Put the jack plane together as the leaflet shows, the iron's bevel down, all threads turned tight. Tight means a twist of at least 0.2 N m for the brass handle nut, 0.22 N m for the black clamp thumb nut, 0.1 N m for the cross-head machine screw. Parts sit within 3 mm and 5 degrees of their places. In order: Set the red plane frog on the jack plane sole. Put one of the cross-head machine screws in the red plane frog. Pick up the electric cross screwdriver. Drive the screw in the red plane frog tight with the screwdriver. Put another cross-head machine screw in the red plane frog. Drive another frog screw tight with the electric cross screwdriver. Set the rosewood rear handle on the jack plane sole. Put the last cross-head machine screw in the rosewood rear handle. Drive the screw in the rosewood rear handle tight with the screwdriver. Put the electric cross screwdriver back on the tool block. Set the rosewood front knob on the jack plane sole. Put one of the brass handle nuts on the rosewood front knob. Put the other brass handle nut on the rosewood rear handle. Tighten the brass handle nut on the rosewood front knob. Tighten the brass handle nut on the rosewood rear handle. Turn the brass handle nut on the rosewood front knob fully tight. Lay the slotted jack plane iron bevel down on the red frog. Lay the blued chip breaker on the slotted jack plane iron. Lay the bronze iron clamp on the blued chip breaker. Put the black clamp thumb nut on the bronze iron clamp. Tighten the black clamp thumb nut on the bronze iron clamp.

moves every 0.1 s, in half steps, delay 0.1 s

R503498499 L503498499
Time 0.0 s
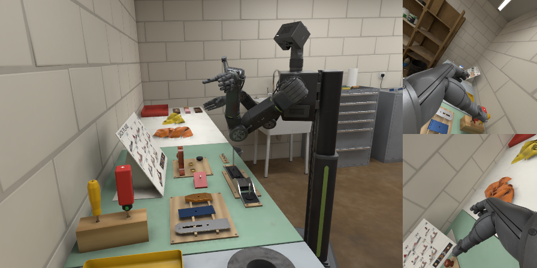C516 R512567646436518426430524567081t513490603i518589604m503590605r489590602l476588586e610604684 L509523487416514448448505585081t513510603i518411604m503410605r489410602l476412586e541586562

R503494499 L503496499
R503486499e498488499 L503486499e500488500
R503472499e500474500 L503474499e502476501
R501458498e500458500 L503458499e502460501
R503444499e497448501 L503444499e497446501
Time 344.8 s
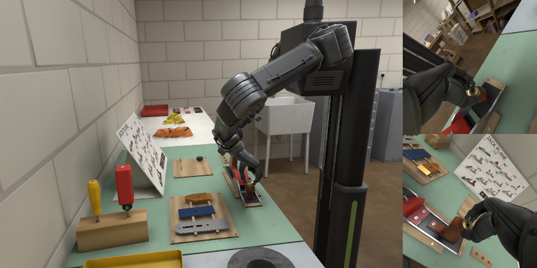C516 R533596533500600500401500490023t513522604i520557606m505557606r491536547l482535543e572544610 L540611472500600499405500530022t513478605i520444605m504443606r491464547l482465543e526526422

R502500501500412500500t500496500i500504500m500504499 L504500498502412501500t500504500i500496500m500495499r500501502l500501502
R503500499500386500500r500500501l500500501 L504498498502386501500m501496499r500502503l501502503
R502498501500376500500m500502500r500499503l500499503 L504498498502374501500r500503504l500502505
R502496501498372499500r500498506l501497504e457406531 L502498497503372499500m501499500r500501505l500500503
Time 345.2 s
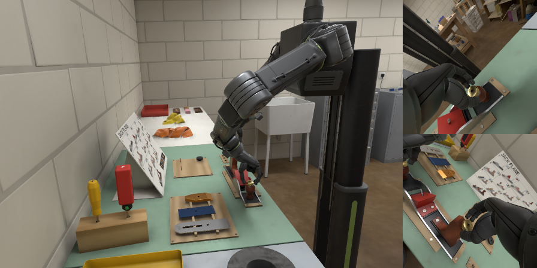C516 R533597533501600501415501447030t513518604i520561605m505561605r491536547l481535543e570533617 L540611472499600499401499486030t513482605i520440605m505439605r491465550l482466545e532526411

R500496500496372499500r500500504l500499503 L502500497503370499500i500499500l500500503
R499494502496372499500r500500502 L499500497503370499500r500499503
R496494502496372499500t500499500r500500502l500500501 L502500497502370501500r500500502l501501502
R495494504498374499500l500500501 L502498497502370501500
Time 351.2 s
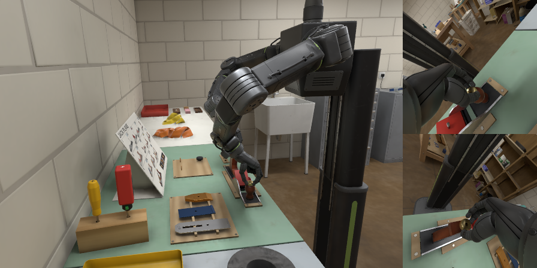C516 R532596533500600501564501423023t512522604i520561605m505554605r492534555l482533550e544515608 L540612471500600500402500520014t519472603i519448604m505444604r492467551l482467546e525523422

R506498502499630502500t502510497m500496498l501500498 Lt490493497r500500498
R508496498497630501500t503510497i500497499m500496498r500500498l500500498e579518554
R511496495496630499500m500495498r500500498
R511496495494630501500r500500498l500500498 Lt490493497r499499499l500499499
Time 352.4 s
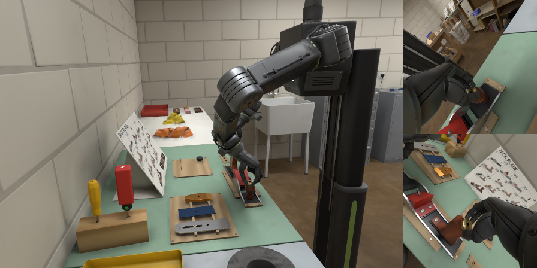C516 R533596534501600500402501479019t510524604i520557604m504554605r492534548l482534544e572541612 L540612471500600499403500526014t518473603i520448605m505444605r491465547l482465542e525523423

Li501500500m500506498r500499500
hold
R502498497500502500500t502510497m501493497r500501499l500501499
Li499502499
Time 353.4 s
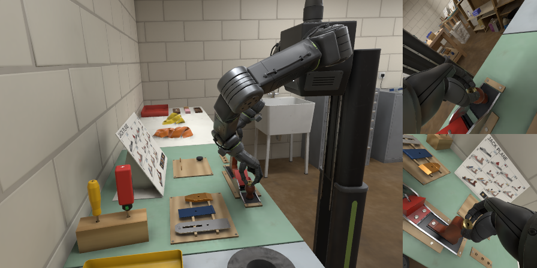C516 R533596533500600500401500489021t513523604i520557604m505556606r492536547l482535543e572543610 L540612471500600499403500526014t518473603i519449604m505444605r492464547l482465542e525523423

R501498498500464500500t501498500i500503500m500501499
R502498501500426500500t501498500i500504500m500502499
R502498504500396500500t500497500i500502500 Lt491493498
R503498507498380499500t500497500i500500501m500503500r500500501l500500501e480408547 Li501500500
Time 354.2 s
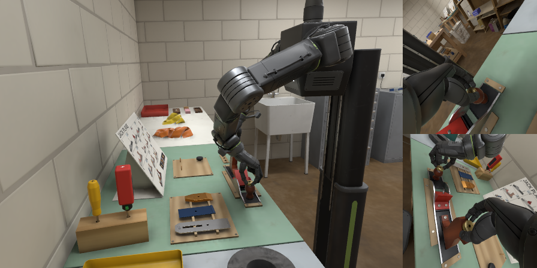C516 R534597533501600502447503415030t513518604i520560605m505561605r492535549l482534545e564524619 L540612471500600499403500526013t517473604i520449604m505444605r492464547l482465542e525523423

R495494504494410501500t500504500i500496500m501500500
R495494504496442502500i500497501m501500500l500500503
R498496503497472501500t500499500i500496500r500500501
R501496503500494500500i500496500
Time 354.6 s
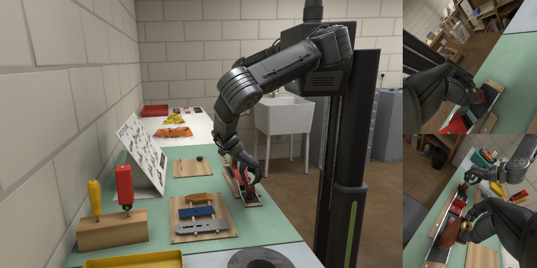C516 R533596533500600500492500400028t513519604i520557605m505562605r492534555l482533550e555515616 L540612471500600499403500526013t517473604i519449604m505444605r492464547l482465542e525523423

R504500501501534498500t500504499i500499499m500497499
R507500500501574498500t500509498i500498499m500495499r500500498l500500498
R506500502500604500500t501514497i499496499m500493498
R503498502499620502500t501514497r500500497l501500498
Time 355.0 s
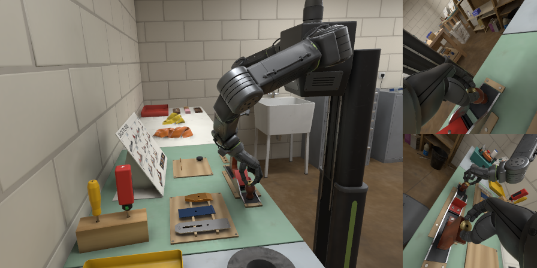C516 R533597533501600501474502403023t513520604i520554604m505559604r492534554l482533549e561520618 L540612471500600499403500526013t517473604i519449604m505444605r492464547l482465542e525523423

R499496502499628504500m500496499l501501498
R498496499498630506500t502511498i500496499r500500498
R498496499498630506500i500495498m499495499r500500498l500500498e527590460
R500496500498624506500t502511497i499494498r500500498l500500498
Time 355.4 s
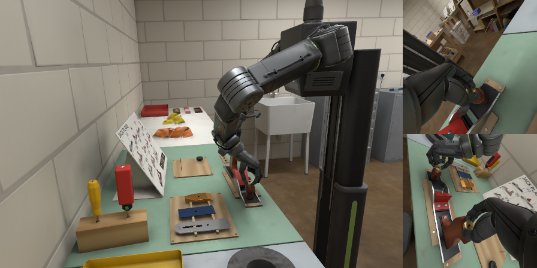C516 R534597533502600501419502441019t512524604i520553605m506557604r492534552l482534547e570534616 L540612471500600499403500526014t517473604i519449604m505444605r492464547l482465542e525523423

R499496502499592504500t502512497m500494499r500500498
R501496503i499495499r500500498l500500498
Rm500494498r500501498
Rl500501498
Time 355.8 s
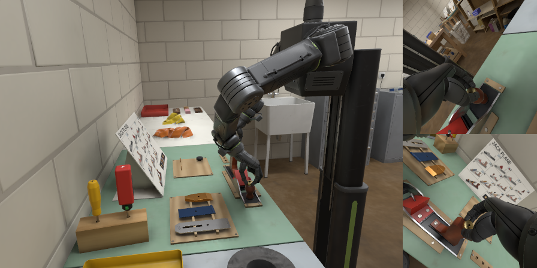C516 R533596532501600500401501484018t512524604i520552605m505556605r492534549l482534545e571542611 L540612471500600499403500526013t517473604i519449604m505444605r492464547l482465542e525523423

hold
hold
Rt501506499i500497499m500497499 Lt495496499m500503499
Rt499500500i500501500m501500500l500499501 L504496508t501500500i500501500m500501500
R502498504500502500500t500499500m500501500 Lt500501500i500499500m500499500
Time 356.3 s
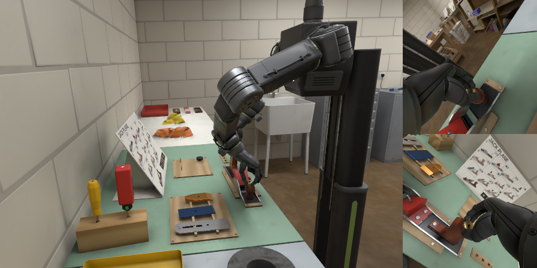C516 R533596532500600500401500486018t513523604i520552605m505557605r492535548l482535543e571542611 L540612471500600499403500526014t517473604i519449604m505444605r492464547l482465542e525523423

R504498505500504500500t500499500i500502500m500502500 Lt499502500i500498500m500498500
R504498505500506500500t500498500i500502500m500502500 L502492504t497502500i500497500m500497500
R504500505500500500500t500497500i500502500m500503500 L502486504t498502500i500497500m500497500
R504500505500466500500t500496500i499503500m500503500 L502472501t496507500i500493500m500496500r500500502l500501503
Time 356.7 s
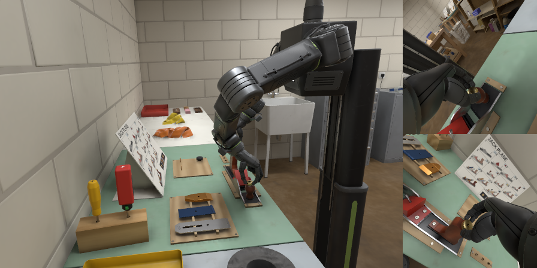C516 R533596533500600500401500488023t512522604i520556605m505559605r492535548l482534544e571542611 L540611472500600499404500526020t518476604i520446604m506441606r492464547l482465542e524522423

R503500502500426500500m500501500 L503460499t496508500i500492501r500501503
R503498502500394500500i499502500 L503452499t496506501i500494501r500502506l501502505
R503498502498378499500e483408546 L503452499l500501502e491460492
R502498504498374499500i500499500 L503460499t499500500r500500503e488460499
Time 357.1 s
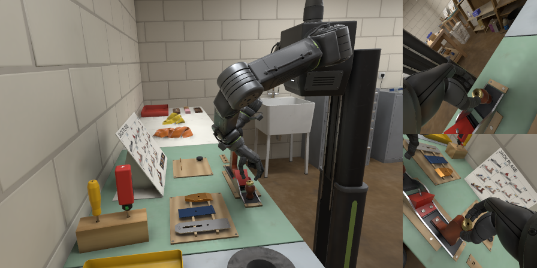C516 R534596534501600501413501451029t512518604i519559605m505561605r492535548l482534544e570533617 L540605472499600499404499526033t513483605i520438605m506438606r492466551l482467546e524519421

R501496503496372499500 L501470498r500500502l500500501e488462504
R499496502496374499500 Lr500500502e492476504
R497496501496376499500i501499500 L501492498501500498500
R494496501497382501500 Ll500500501
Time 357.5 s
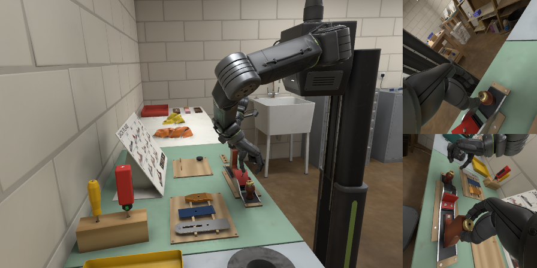C516 R534597534501600501465502406029t512518604i519558605m505561605r492535548l482534544e560519618 L540600472499600499404499526032t513483604i520438605m506438606r492466554l482467548e522514422

R492496502497392501500t500503500i500498500m500498500r500499507l501499506 Lr500500501l500500501
R493494500497418501500t500505500i500496500m500495500 Ll500500501
R498494496497446501500i500496500 Ll501500501
R502496497498472499500t500504500i500501500m500501500
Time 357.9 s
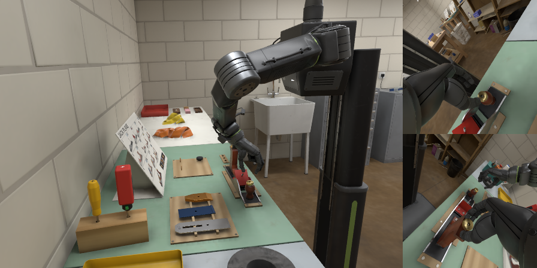C516 R533596534500600500520500402024t513521604i520557606m505559605r492534554l482532549e550512613 L540600472500600500404500526032t513483604i520438605m506438606r492466555l482467549e522514422

R503498499500494500500t500502500i500499500m500499500 Ll500500501
R502500501501534498500t500504499i499497499m500497499 Ll500500501
R503500499500574500500t501506498i499495499m500495499r500500498l500500498e541510528
R506500499500604500500t500504499m500496499
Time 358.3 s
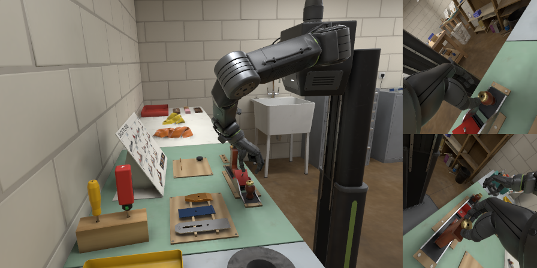C516 R533596534500600501519501402021t513524604i520557605m505558605r492534555l482533550e551512614 L540600472500600500404500526032t513483604i520438605m506438606r492466556l482467550e522514422

R507498497499616502500t501505499i499495499m500495499r500500497
R506498499499622502500t501506499i499495499l501500498
R502498501499626502500t502509498m500494498r500500498
R499498502499630504500t501509497i500496499m499493497r500500498l501501498
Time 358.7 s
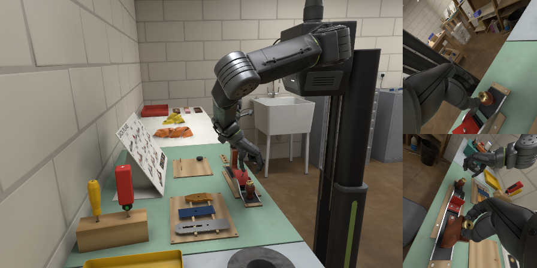C516 R534596533502600501459502409018t513525604i520554605m506558606r492534552l483533547e564523619 L540600472500600500404500526032t513483604i520438605m506438606r492466556l482467550e522514422

R496496502499632504500t501509497i499495499m499491497r500500498l500500498
R496496502498632506500r500500498l500500498e529590462
R498496503499626504500r500500498l500500498
R499496504499594504500t499508498r500501498
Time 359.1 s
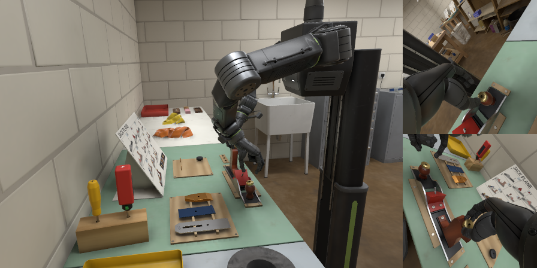C516 R534596533502600500410502457018t514526604i520554605m505558605r492534550l483533545e571537615 L540600472500600500404500526032t513483604i520438605m506438606r492466556l482467550e522514422

R501496506501556503500l500501499
hold
hold
R504498505t499510497m500494498r499501499l500501499
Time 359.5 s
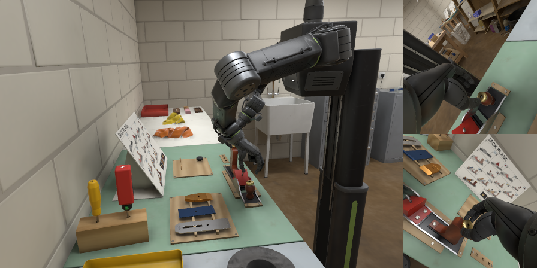C516 R533596533500600500401500488019t514525604i520555606m505557605r492534548l482534544e571542611 L540600471500600500404500526032t513483604i520438605m506438606r492466556l482467550e522514422

L503498502
hold
hold
Rt497510497i499493498r500501499 L503498502
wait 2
R503500502500502500500t499506499i499496499m500497499 L502498504
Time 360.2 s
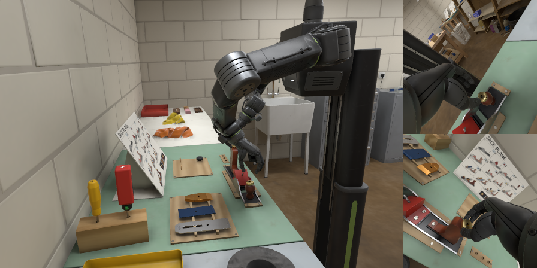C516 R533596533500600500401500489019t514525604i520555606m505557605r491536547l482535543e571542611 L540600472500600500404500526032t513483604i520438605m506438606r492466556l482467550e522514422

R503500502500506500500t500501500i500499500m500499500
Rt500499500i500501500m500501500
R503500502500498500500t500498500i500502500m500502500
R502500501500462500500t500498500i499502500m500502500
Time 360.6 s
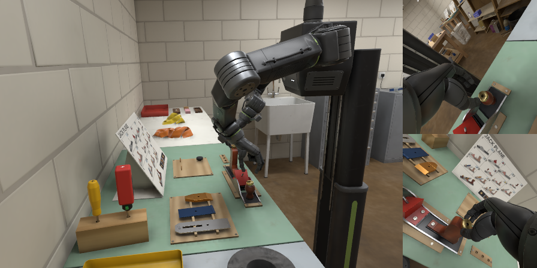C516 R533596534500600500400500491022t514523604i521557606m505558605r491536547l482535543e571543610 L540600472500600500404500526032t513483604i520438605m506438606r492466556l482467550e522514422

R502500501500422500500t500497500i499502500m500503500
R502498501500390500500t500496500i499505500m500503500r500499503l500499502e491412552
R502498501500376500500t499496500i500504499l500499503
R502496501498372499500t499497500i500502499r500498506l500499505
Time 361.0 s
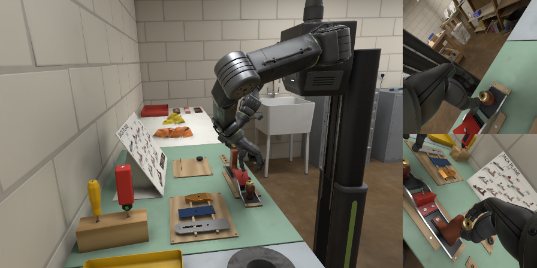C516 R534597534501600501416501445030t514519604i520562606m505561605r492535549l482534544e570532617 L540600472500600500404500526032t513483604i520438605m506438606r492466556l482467550e522514422

R500496500497372498500r500500504
R501496498496372499500i500498500r500500502e421406499
R497494501496372499500i500497500r500500502l500500501
R494494501497376501500l500500501e392414462
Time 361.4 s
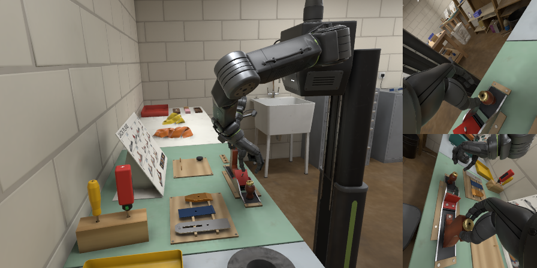C516 R534597534501600501473501404033t513518604i520562605m504565606r492535553l482533548e560518618 L540600472500600500404500526032t513483604i520438605m506438606r492466556l482467550e522514422

R495494504497378501500m501496499l500500501
R500496500497378501500t499499500m502495499r500500502
R507496497497372498500i500499500l501500501
R509496497497370498500m503495498e430512432
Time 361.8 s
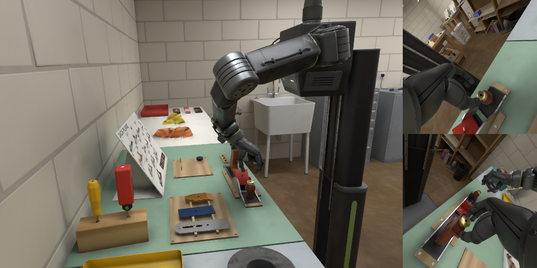C516 R532596534499600501538501407033t513517604i520565606m503562605r492534555l482533549e547512611 L540600472500600500404500526032t513483604i520438605m506438606r492466556l482467550e522514422

R508498498498372496500t499501500i500498499m502496499l501499501e428512424
R506500502499400497500t500504500i500499499m501496500
R501498498501434498500i500502500m500497501
R501498498501466498500t500504500m500499501
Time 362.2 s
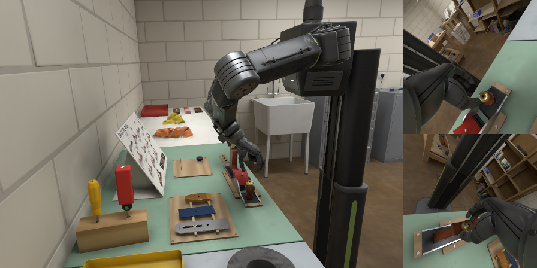C516 R533596534500600499583500444028t513520604i520563605m505557605r492534556l482533550e538514602 L540600472500600500404500526032t513483604i520438605m506438606r492466556l482467550e522514422

R501498498500490500500t500504500m500502500
R503498499500530500500t500504500m500502500
R504500501502572501500t500501500e537496542
R504500501502606501500t500503499i500498500m500496499
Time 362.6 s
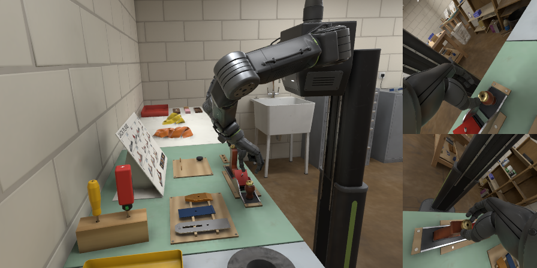C516 R533596534500600500578500437027t512522605i520564605m505559605r492534556l482532550e539514603 L540600472500600500404500526032t513483604i520438605m506438606r492466556l482467550e522514422

R504500501500622500500t501508497i500495499m500493498r500500498l500500498
R503498502499628502500t501512497i499493499m500492498e560480561
R504498501497630501500r500500497l501500498e570498558
R507496497497630501500m499491498l501500498e590532557
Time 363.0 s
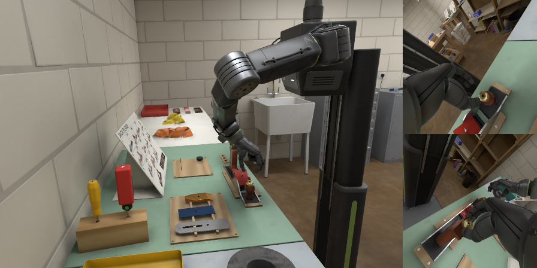C516 R533597534500600502522502402020t511526603i519559605m506559605r492534554l482533548e548511613 L540600472500600500404500526032t513483604i520438605m506438606r492466556l482467550e522514422

R509498497496630499500t503508498i500497500m499490497r500500498
R507498497497630501500t504510498m499489497r500500498l500500498
R503496499498632503500t504511497i500498500r500500498l500500498
R500496500499632504500m500490497r500500498
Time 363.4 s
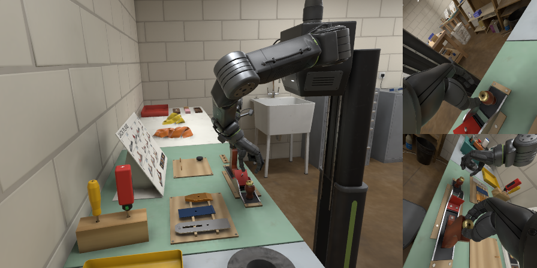C516 R534596533502600501455502411019t512526604i519557605m505558606r492534551l483533546e564523619 L540600472500600500404500526032t513483604i520438605m506438606r492466556l482467550e522514422

R497498501499634504500
R495498504499634504500t500507498r500500498l500501498
R498498503499630504500i500498499r500500498e516594448
R499496504501600506500m499487495
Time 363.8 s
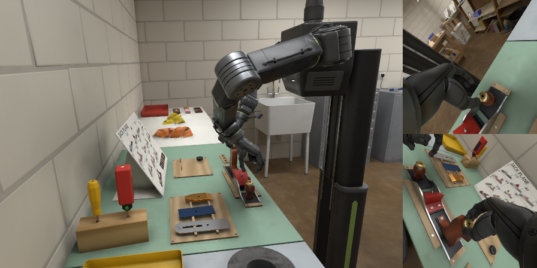C516 R534596533502600500407502462019t513526604i520558605m506558606r492534549l482533544e571537615 L540600472500600500404500526032t513483604i520438605m506438606r492466556l482467550e522514422

R502496501t501509498r500501499l500501499
Rt502510497m499490496
hold
Rm500493498r499501499l500501500
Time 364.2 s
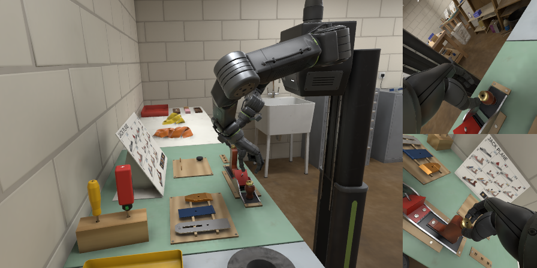C516 R533596534500600500401500487018t512526604i520558605m505555605r492535548l482534543e572542611 L540600472500600500404500526032t513483604i520438605m506438606r492466556l482467550e522514422

hold
R504498498500504500500t501506499i499498500m500496499
R504498498500508500500t500501500i500499500m500499500r501499500l500499500
R504500498500510500500t500499500i500501500m500501500e507512493
R504500498500508500500t500498500i500501500e509512494
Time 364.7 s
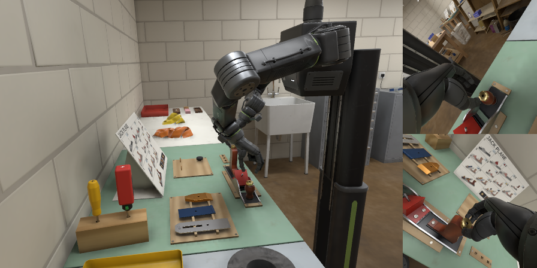C516 R533596534500600500401500489020t512525604i520559605m505557606r492535548l482535543e572543610 L540600472500600500404500526032t513483604i520438605m506438606r492466556l482467550e522514422

R503500499500486500500t500498500i500502500m500501499e507492507
R503500499500448500500t500497500i500503500m500502499
R502500501500410500500i500503500m500503499
R502498501500384500500i500501500
